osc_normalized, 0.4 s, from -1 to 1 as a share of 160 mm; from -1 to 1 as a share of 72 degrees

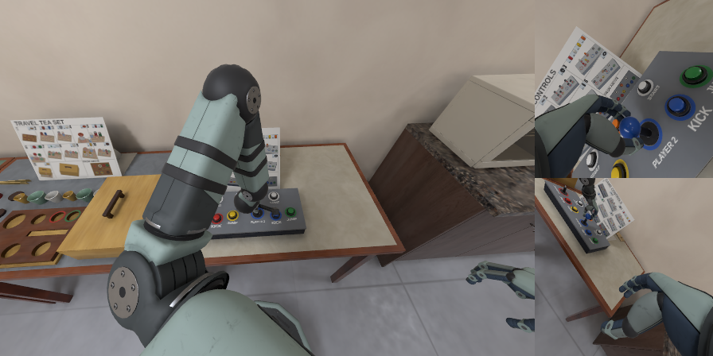R 392 -259 1132, 0 0 -100, 65 76 0, 53, tips 13 6 105, 20 72 105, 5 72 105, -8 34 55. L 394 298 921, 0 0 -100, -84 -55 1, 37, tips 13 -14 105, 20 -64 106, 5 -64 106, -8 -33 55. Base. Head 36 49. Camera 117 44 1518, 53 39 -76, 59 -81 0

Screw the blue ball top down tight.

[-0.002, -0.002, 0.000, 0.000, 0.000, 0.000, -0.32, 0.000, 0.000, 0.000, 0.000, 0.000, 0.000, 0.000, 0.000, 0.000, 0.000, 0.000, 0.000, 0.004, 0.002, 0.004, 0.005, -0.003, 0.527, 0.08, 0.000, 0.000, 0.000, 0.000, 0.000, 0.000, 0.000, 0.000, 0.000, 0.000, 0.000, 0.000, 0.000, 0.000, 0.000, 0.000, 0.000]
